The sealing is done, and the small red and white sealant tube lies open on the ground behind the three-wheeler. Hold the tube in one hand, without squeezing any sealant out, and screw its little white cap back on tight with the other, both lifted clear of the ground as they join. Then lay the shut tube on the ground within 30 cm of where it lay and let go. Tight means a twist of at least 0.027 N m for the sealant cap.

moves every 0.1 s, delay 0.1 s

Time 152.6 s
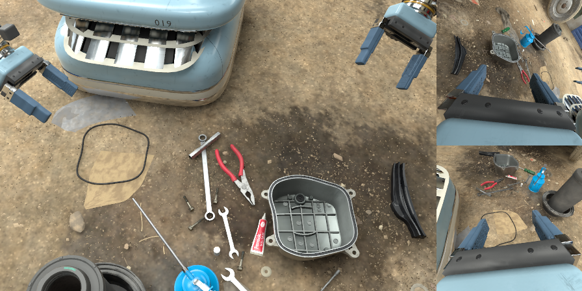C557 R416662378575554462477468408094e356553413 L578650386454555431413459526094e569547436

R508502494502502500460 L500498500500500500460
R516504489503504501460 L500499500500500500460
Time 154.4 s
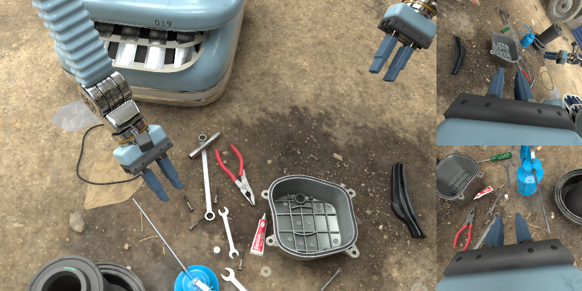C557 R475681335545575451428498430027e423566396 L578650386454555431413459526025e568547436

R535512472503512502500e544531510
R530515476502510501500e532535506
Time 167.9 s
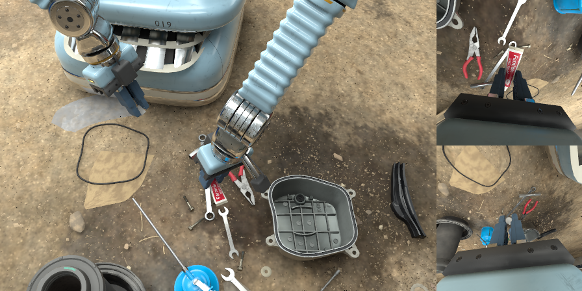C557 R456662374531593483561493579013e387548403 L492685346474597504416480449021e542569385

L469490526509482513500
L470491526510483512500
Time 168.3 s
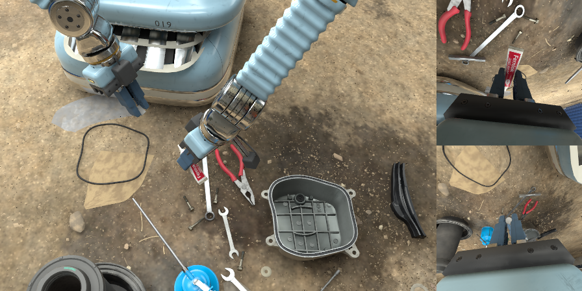C557 R456662374531593483561493579013e387548403 L478682358455589506439475425021e546569387

L475488520507490508500
L479488516504494505500e502501501
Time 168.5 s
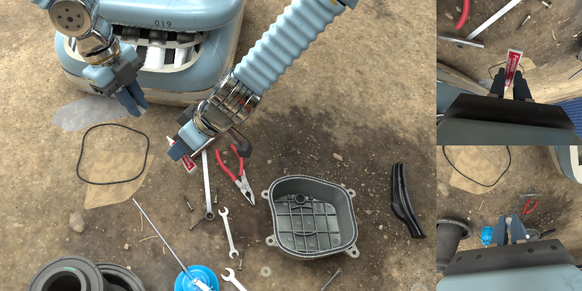C557 R456662374531593483561493579013e387548403 L474681361450586507447476419021e548571388

L484490512502497502500e499499500
L489491508e499497500
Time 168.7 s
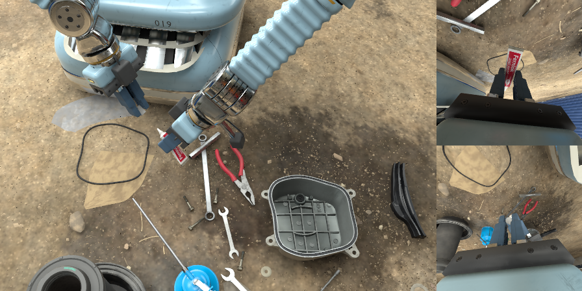C557 R456662374531593483561494579013e387548403 L468678366445583508454477414021e548571388

L493494505500500501500e497497499
L497496503e498498499
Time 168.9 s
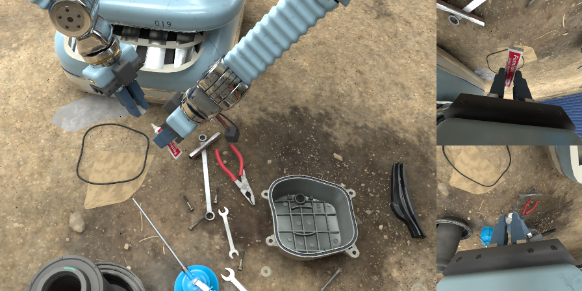C557 R456662374531593483561493579013e387548403 L466677367445583507455478413021e548570388

Le498500499
hold
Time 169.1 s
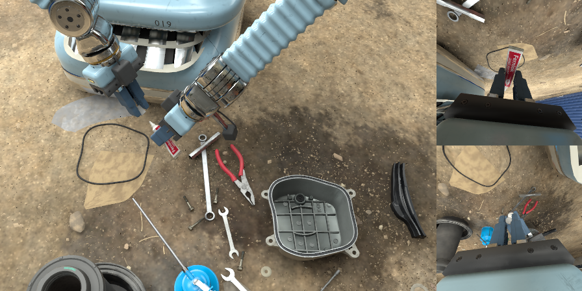C557 R456662374531593483561493579013e387548403 L465676368444582507455477413021e547569388

hold
hold
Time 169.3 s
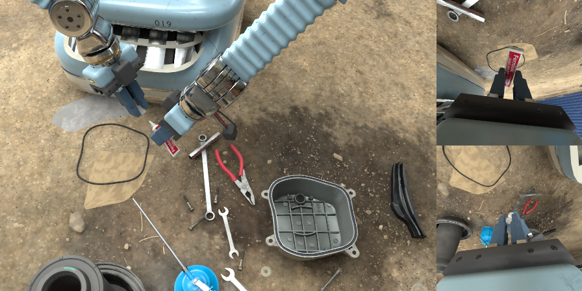C557 R456662374531593483561493579013e387548403 L465676368444582508455477414021e547569388

R500501501
R500503501499500499500
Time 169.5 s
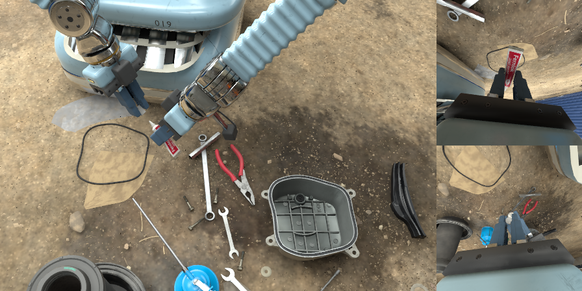C557 R456662374531593483561494579013e387548403 L465676368444582508455477414021e547569388

R501507502498501499500
R501510503497502499500
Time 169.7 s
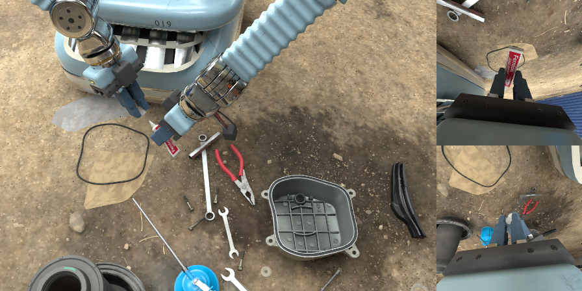C557 R456663375532593483561494579013e387548403 L465676368444582508455477414021e547569388

R501511503497503499500e508506495
R502510502497503499500e502509494
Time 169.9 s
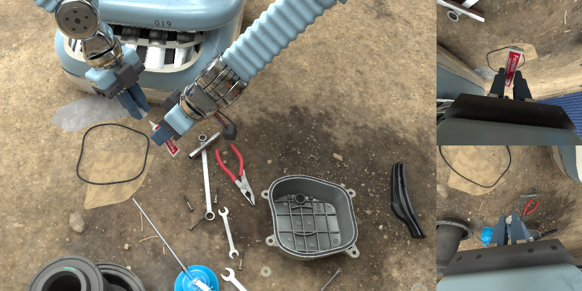C557 R457666375532593480562495578013e389549402 L465676368444582508455477414021e547569388

R503508500498502499500e500511493
R504506498
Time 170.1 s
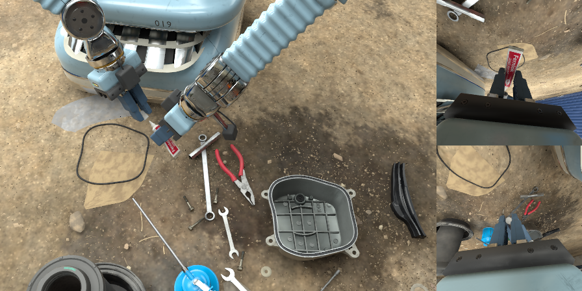C557 R457668375532592478564496577013e390550401 L465676368444582508455477414021e547569388

R505503496
R506503496
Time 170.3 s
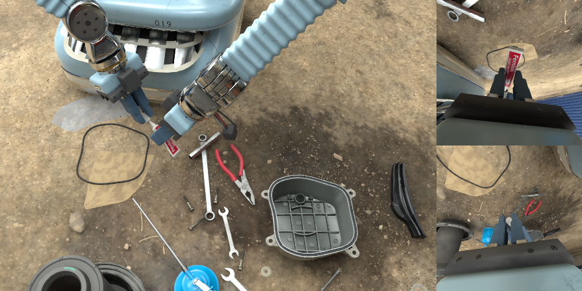C557 R458669375533592478564496576013e390552400 L465676368444582508455477414021e547569388

R506503496
R505502496
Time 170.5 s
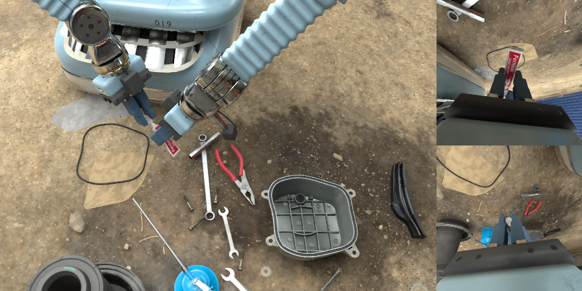C557 R459670374533592478564496577013e391553399 L465676368444582508455477414021e547569388

R504501497
R502500499499500499500
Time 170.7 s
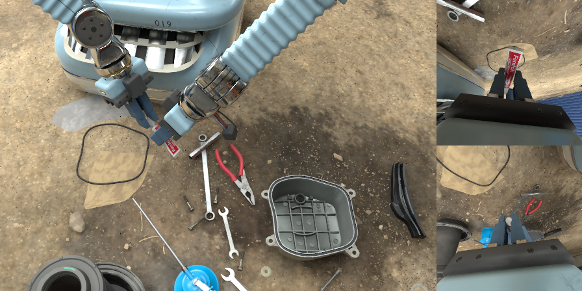C557 R460671373533592478564496577013e392554398 L465676368444582507455477414022e547569388

R501500500496500496500 L499499501501500501500
R501500500493500492500 L498499501503500503500
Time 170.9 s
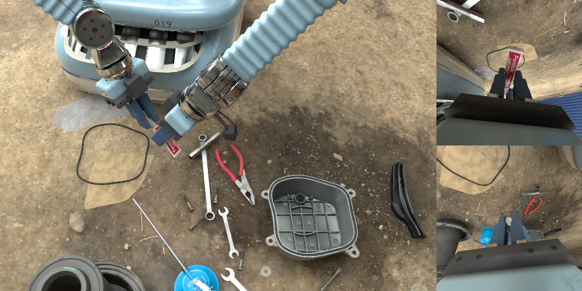C557 R460671373533591477564496577013e392555398 L465676368444582507455477414021e547569388

R501499499492501490508 L498499501504499504500
R501498499492501489500 L498499501503499504500
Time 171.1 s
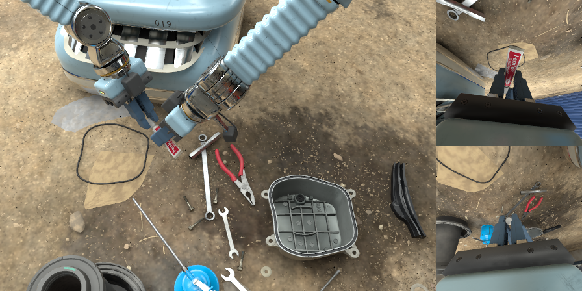C557 R460671373538588472564497577014e386559397 L465677368442581510456479413022e549571388

R501498499491500489500 L498499501503499505500
R501498500491500489500 L498499501503500505500
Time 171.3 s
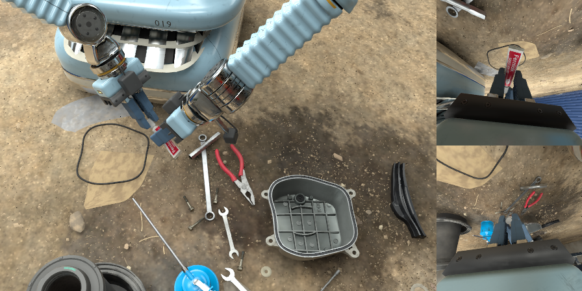C557 R460671373544584467564496576014e378565396 L465677368440579511457479412021e551574389

R501498500491500489500 L499499501504500505500
R501498500491501489500 L499499501503499504500
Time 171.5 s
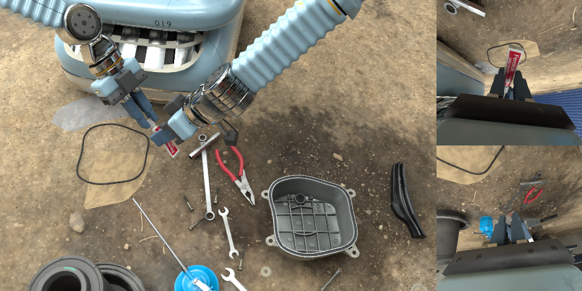C557 R461671373550578462564496577014e371573396 L465677368437577513457480412021e553577390

R501499500491501489500 L499500501503499504500e511519505
R501498500494503488500 L499499501502499504500
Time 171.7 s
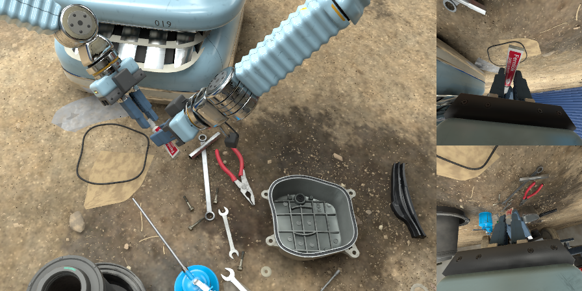C557 R461671373553574459564496577014e365580397 L464677369436575514458481411021e555580390

R500498500508515483500e472546513 L499499500500497504500e514518509
R500499500523529477500 L499498499497495505500
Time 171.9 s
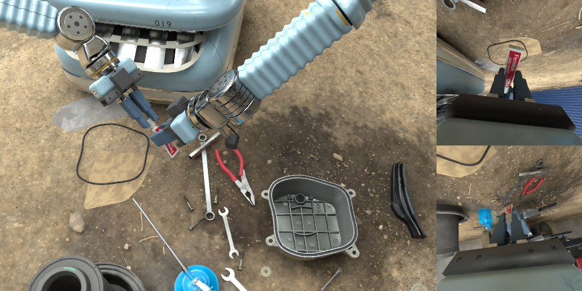C557 R461671373558568455565495576014e359588398 L464677369434573516458481411021e557584391

R500499500533537472500e476553518 L499499499495494505500
R500499501535539472500e481556520 L499498500494493505500
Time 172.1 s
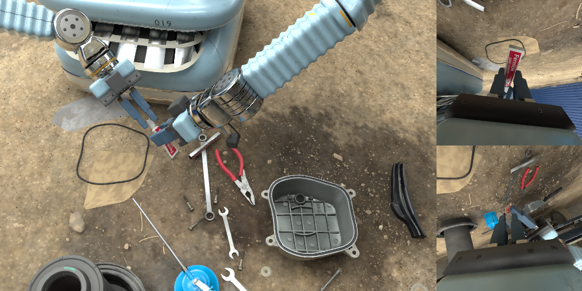C557 R461671372560565453578468554013e354598401 L464677369430571511463477410021e560587393

R500499501536539471500 L499498500494493504500
R501498501536539471500e490560526 L500498499495493504500
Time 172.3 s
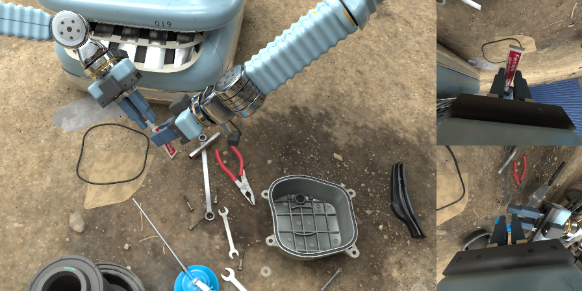C557 R461671373560565453579444523013e350608405 L464677369428569505468473409021e562588395

R501499500536539471500 L500498499495494504500
R501499501535539472500e501560529 L500498499494494505500
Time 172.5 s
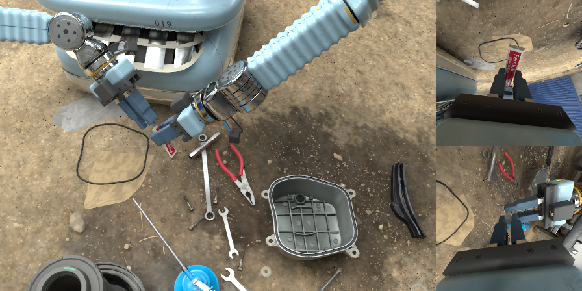C557 R461671372560565453572430495013e347619410 L464677369426568501471470409021e563588397

R500499501536539472500e503544523 L499499499494494505500
R500499501535539472500e503521511 L499499499494493505500
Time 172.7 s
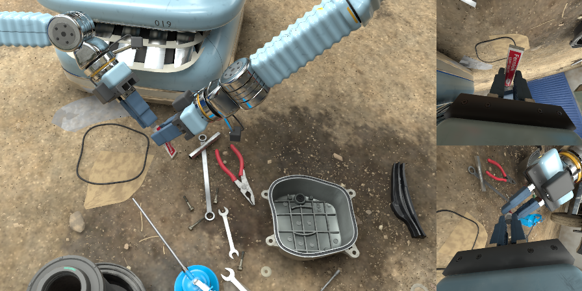C557 R461671372560565453552424460013e347630415 L464677368424565495475465410021e565590399

R500498501536539471500e501509506 L500498499494493504500
R501499501535539472500e500504502 L500498500495494504500
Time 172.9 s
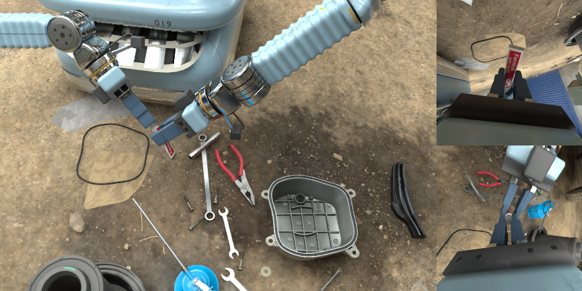C557 R461671372560565453515434427013e348636418 L464677368422562488482460410021e567591401

R500498500535539472500e500500500 L500498499495494504500
R500499500536539472500e501502501 L500499500494494505500
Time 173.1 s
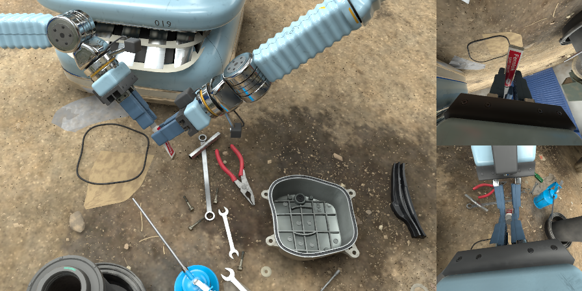C557 R461671373560565453483453413013e348637418 L464677368421559483487456411021e568592402

R500498500535539472500e500502501 L500499500494494505500
R500498500536539472500e500499499 L500498500494494504500
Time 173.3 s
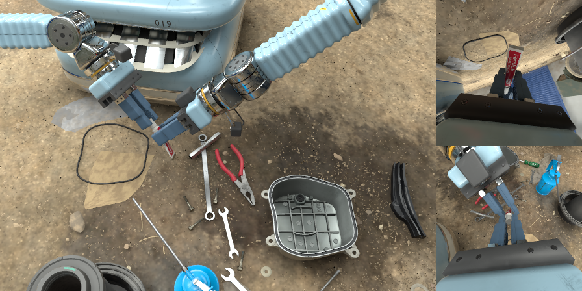C557 R461671373560565454453481414013e348637418 L464677368420555477492452413021e570595404

R500498500535539472500e499498499 L500498500494494504500
R500498500535539472500e500502501 L500498500495494504500
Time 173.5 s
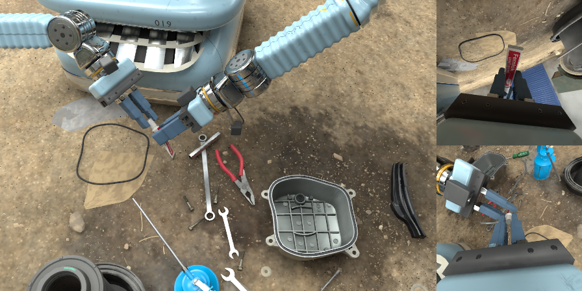C557 R461671373560565454431512428013e348637418 L464677368420552471497448414021e571597406

R500499501535539472500e500501501 L500499500495494505500
R499498500535539472500e499498499 L500498500494494504500
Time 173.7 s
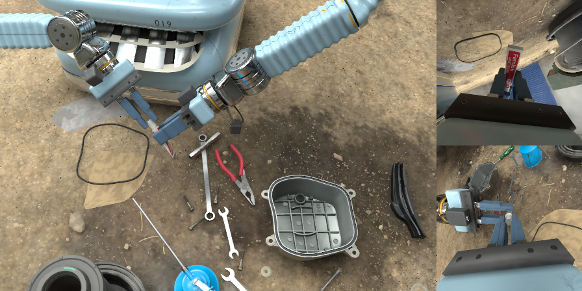C557 R461671373560565453421541455013e348637418 L464677368420549466502446416021e572600407

R500498500535539472500e500501500 L500498499494494504500
R500498500536539472500e500502501 L500498499494494504500
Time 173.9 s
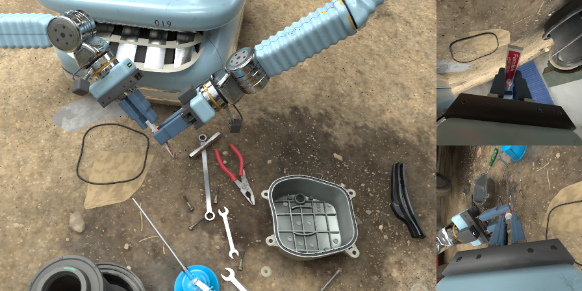C557 R461671373560565453423563489013e348637418 L464677368420545461508442419021e573603410

R500499500535539472500e500503502 L500498500494494505500
R499499500536539472500e501507505 L500498500494493505500
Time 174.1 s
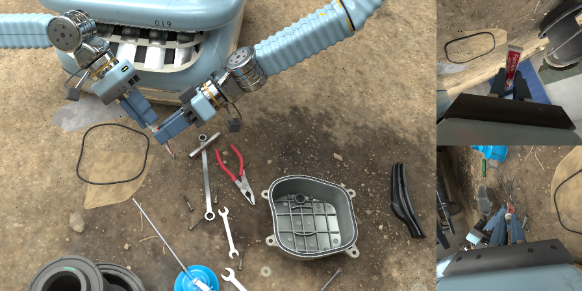C557 R461671373560565453438574524013e348637418 L464677367420541456513440421021e574607412

R499499501536539472500e506525515 L500498500494494504500
R500498500536539472500e510533520 L501498500494494504500
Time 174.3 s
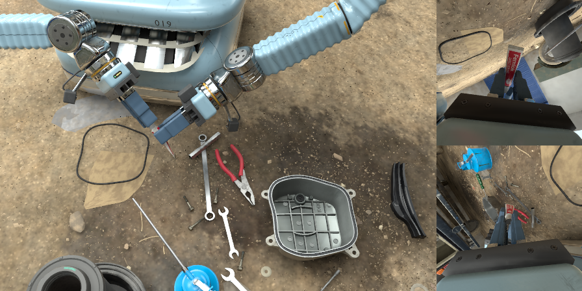C557 R461671373560565453463574556013e348638419 L464677367421536451518437425021e575611415

R500499500536540472500e514537522 L501498499495494504500
R500499500533537474500 L500498499495494504500
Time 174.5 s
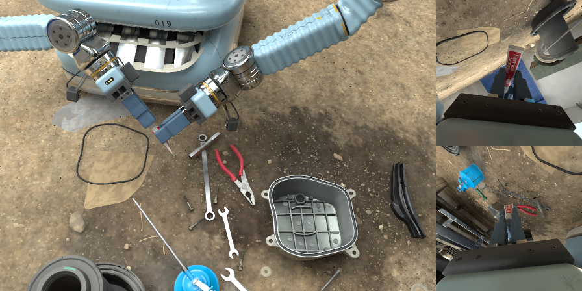C557 R461671373560565453495561579014e350645423 L464677368422532446523435428021e576615418

R500499501522524482500 L500498499496496503500
R500498501509510492500
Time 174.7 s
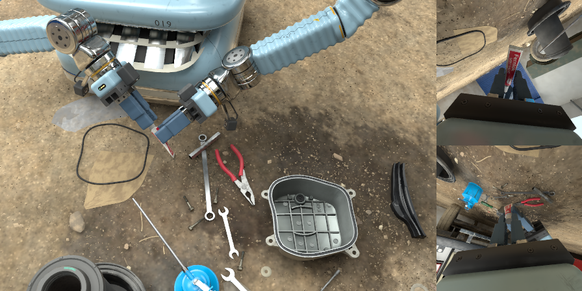C557 R461671372560565453524541588014e354652428 L464677367423529442527433431021e576619420

hold
L500498499500499500497
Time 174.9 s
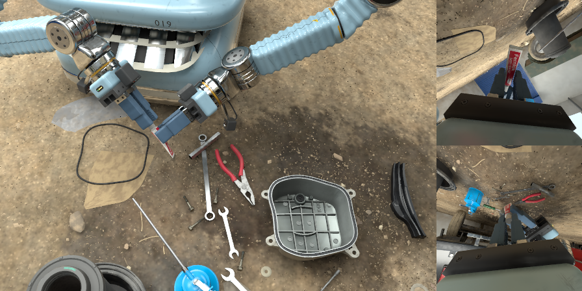C557 R461671372560565453530537588014e355655430 L464676367423527442528433432021e576621422

hold
hold
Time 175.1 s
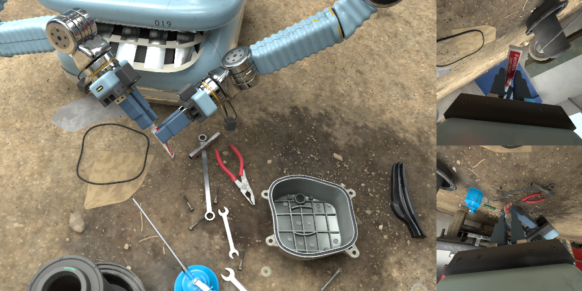C557 R461671372560565453530537588014e355655430 L464676367424527442528433432021e576621422

hold
hold
R500499501500499501510
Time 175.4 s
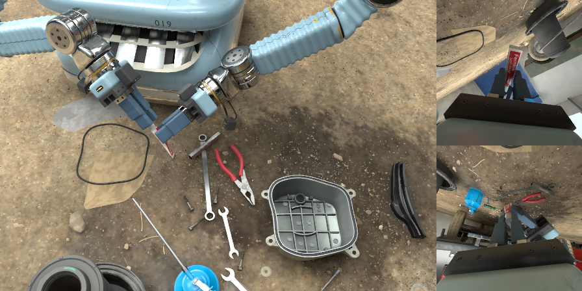C557 R461671372560565453530537588014e355655430 L464676367424527441528433432020e576621422

hold
R500499500500500500500
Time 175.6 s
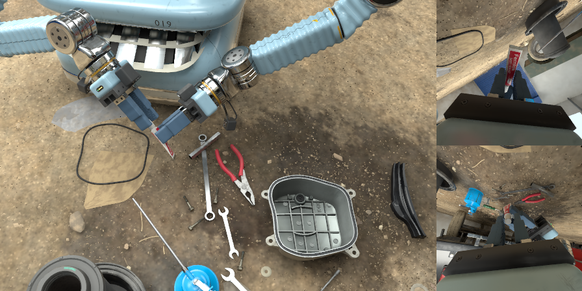C557 R461671373560565453529537588024e355655430 L464676367424527441528433432020e576621422

hold
R500498500494493505500
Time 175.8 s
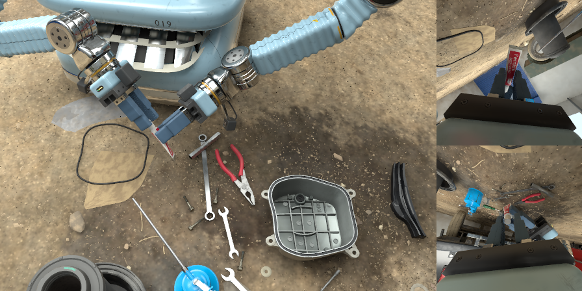C557 R461671373560565453529537588024e355655430 L464676367424527441529433432020e576621422

R500498501483482513500
R500498501475473520500
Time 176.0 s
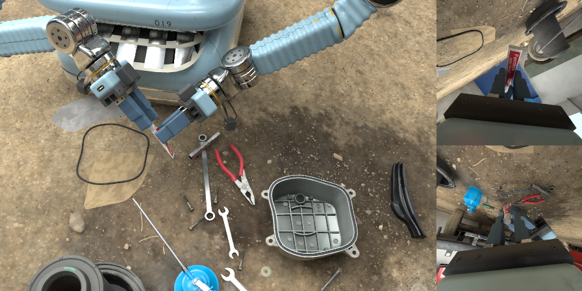C557 R461671372560565453522542588024e355654429 L464676367424527441529433432020e576621422

R500499500471469522500
R500498500477475518500
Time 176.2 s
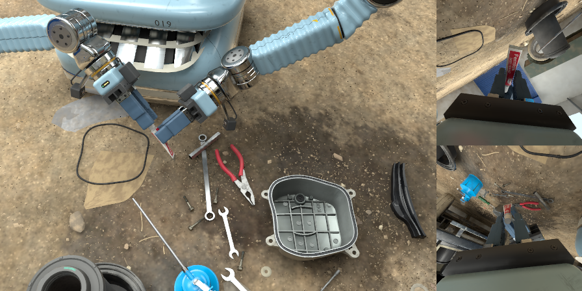C557 R461671373559565453498560580024e352648425 L464676367424527441529433432020e576621422

R499498500488486510500
hold
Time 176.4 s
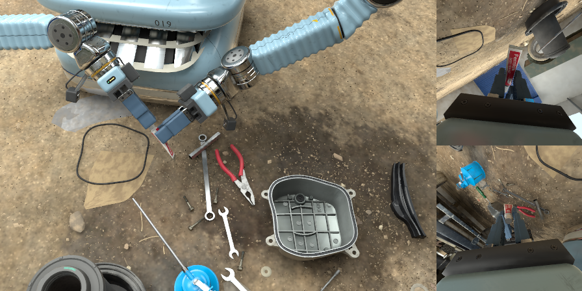C557 R461671373560565453478569569024e349640420 L464676367424527441529433432020e576621422

hold
R500499500500500499500
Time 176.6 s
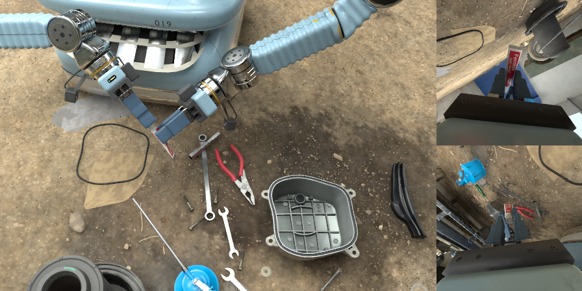C557 R461671373560565453476570568024e349638419 L464676367424527441529433432020e576621422

R500499500500500499497
hold
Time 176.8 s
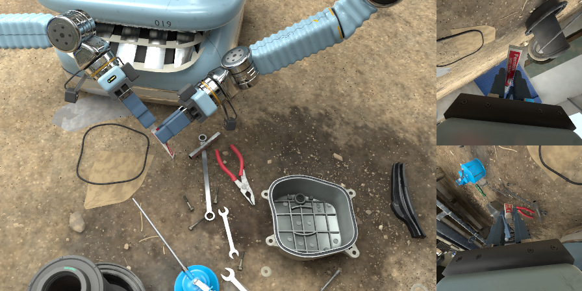C557 R461671373560565453477570568024e348638419 L464676367424527441529433432020e576621422

R500499501500500500497
hold
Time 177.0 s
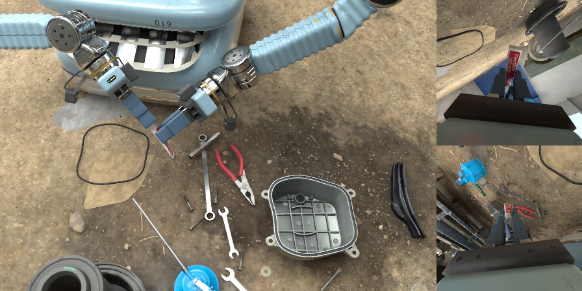C557 R461671373560565453477570568018e348638419 L464676367424527441529433432020e576621422

R500498500500500500497
hold
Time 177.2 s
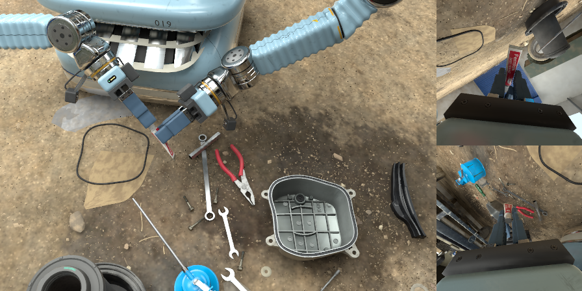C557 R461671373560565453477570568015e348638419 L464676367424528441528433432020e576621422

R500499500500500500497
hold
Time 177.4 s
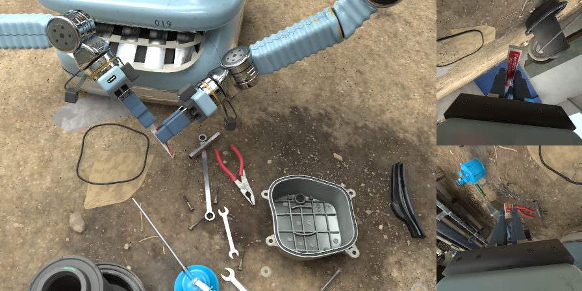C557 R461671373560565454477570568014e348638419 L464676367424527441528433432020e576621422

R500499500501501499500
R500499500506507496500
